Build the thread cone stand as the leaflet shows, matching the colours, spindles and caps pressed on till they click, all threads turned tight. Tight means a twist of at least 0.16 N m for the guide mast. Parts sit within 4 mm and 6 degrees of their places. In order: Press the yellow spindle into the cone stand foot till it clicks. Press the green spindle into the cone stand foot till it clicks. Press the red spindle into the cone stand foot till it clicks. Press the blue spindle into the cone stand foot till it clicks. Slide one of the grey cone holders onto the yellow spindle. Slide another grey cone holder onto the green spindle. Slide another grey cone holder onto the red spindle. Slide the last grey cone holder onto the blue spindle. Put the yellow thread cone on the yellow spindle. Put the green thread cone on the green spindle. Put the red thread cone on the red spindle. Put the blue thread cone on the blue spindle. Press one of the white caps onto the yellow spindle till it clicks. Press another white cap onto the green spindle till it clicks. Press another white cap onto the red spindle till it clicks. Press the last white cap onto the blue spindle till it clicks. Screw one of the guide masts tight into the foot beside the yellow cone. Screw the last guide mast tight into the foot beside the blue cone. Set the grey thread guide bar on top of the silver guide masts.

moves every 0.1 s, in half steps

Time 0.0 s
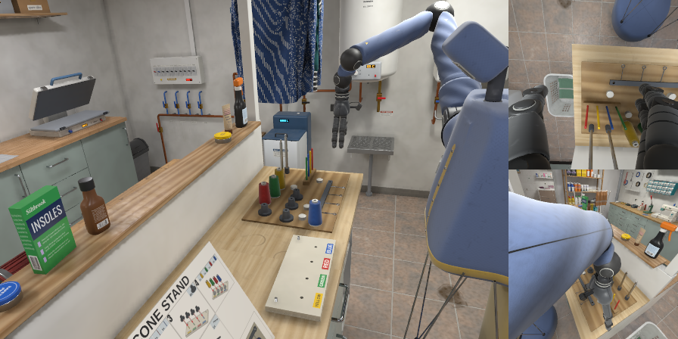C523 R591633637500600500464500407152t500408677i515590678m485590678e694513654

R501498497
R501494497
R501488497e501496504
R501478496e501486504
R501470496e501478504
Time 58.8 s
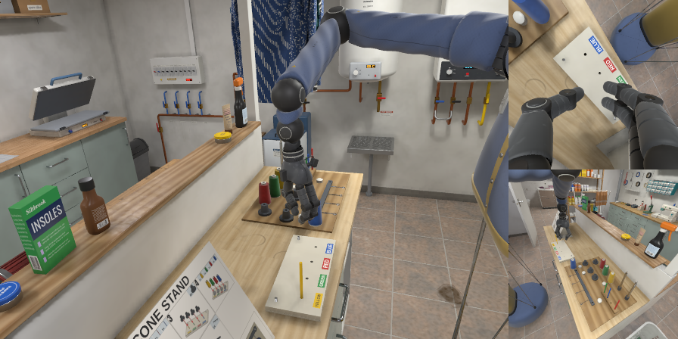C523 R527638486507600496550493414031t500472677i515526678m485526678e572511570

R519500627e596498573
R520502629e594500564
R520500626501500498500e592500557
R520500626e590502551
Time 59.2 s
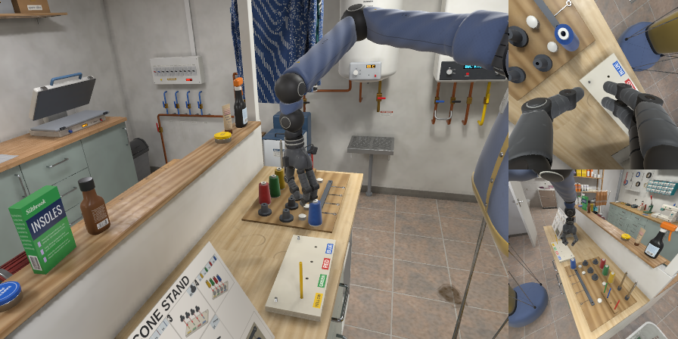C523 R531639514508600496550492414031t500472677i515526678m485526678e592510584

R519500627e589506548
R522502627e585504540
R520500626e582504535
R519500627e575506530
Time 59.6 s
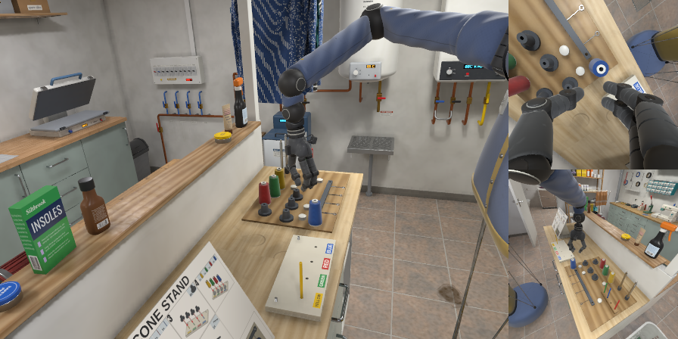C523 R535640541508600495550492414031t500472677i515526678m485526678e611511593

R519498627e571506526
R520500626e564506521
R520500626e555508517
R519498627501502498500e549506515
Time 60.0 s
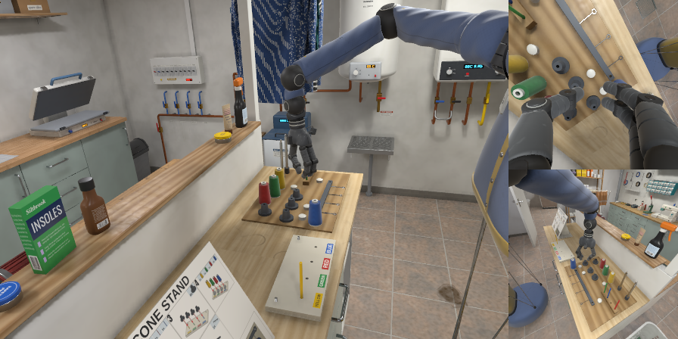C523 R539640569508600495550492414031t500472677i515526678m485526678e626512598

R520500626e537510511
R520500626503500500500e530508507
R518498625e524504505
R520498626
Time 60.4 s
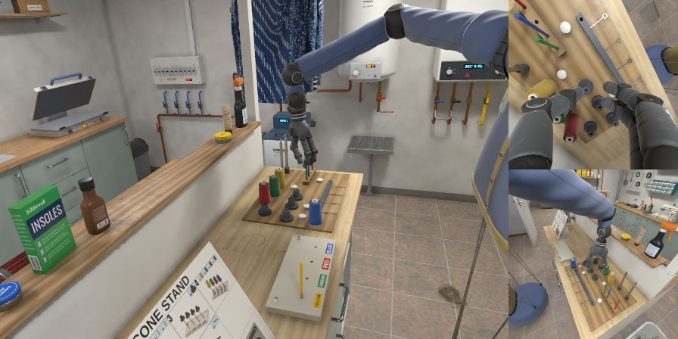C523 R542641593509599495549491414031t500472677i515526678m485526678e634512600

R518498625503500500500
R517498613
R514498594e491502498
R511498568
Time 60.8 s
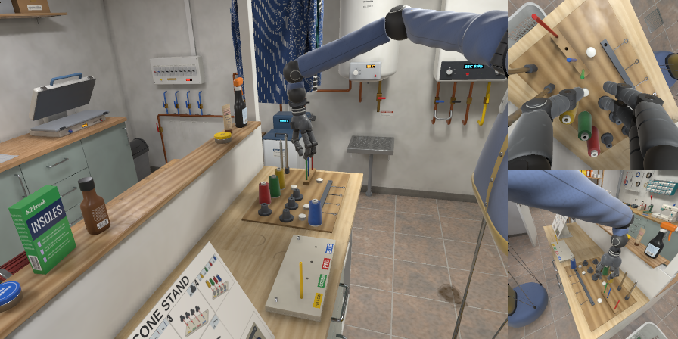C523 R546642617509599495549491414031t500472677i515526678m485526678e636513600

R507496543
R506496522
hold
hold
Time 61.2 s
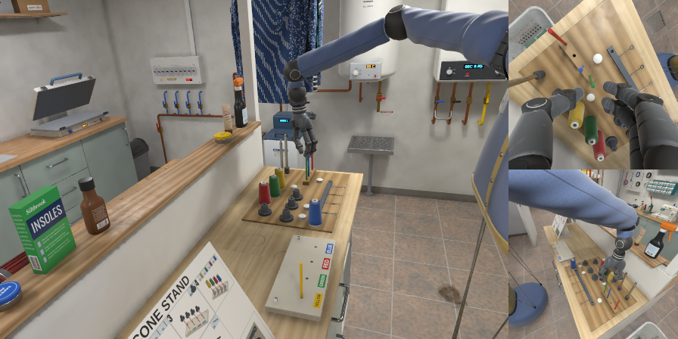C523 R547642624509599495549491413031t500472677i515526678m485526678e636513600

hold
hold
hold
R500496497
hold
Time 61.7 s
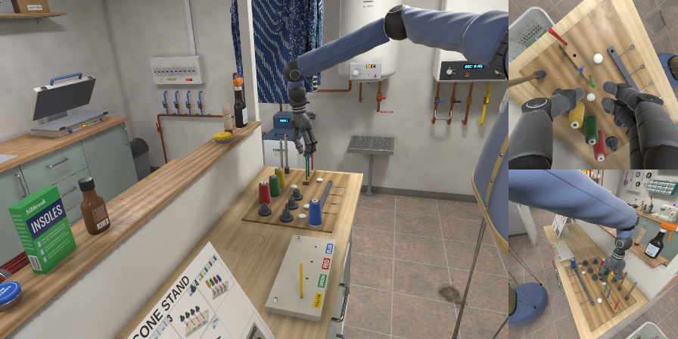C523 R547642624509599496549492413031t500472677i515526678m485526678e636513600

R501494496
hold
hold
R504514498t500505500i500496500m500496500
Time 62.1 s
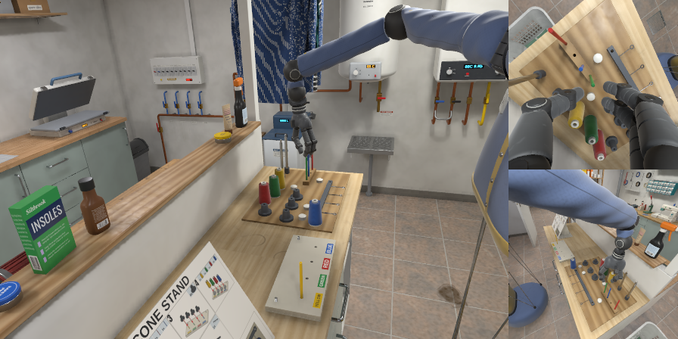C523 R547641624509599496549492413031t500472677i515526678m485526678e636513600

R504534498t500506500i500495500m500495500
R504546498i500495500
R501544498t500506500i500495500m500495500
R501534498t500506500i500495500m500495500
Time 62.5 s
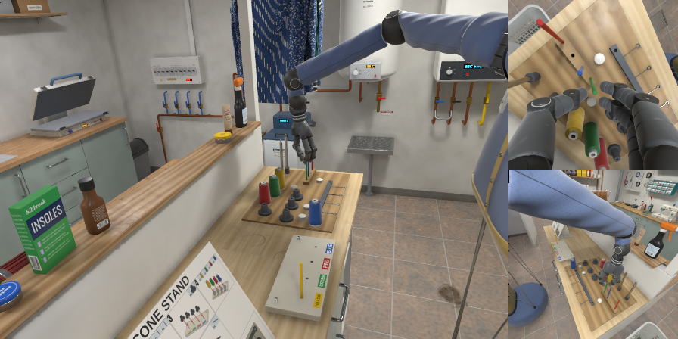C523 R547652624510599496549491413018t500480677i515520678m485520678e633517600

R501524496t500506500i500495500m500495500
R502512494t500506500i500495500m500495500e494524501
Rt500505500i500495500m500495500e499524502
R502498497t500506500i500495500m500495500
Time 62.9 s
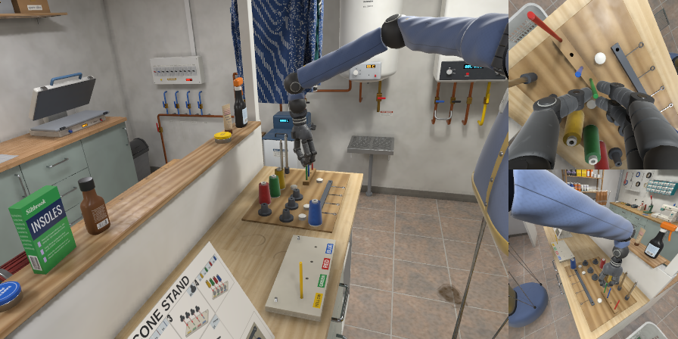C523 R547654624509599496549492413005t500487677i515514678m485514678e634521600

Rt500505500i500495500m500495500
Rt500504500i500494500m500495500
Rt500500499i500499500m500495500
Rt500503498i500497498m500499499
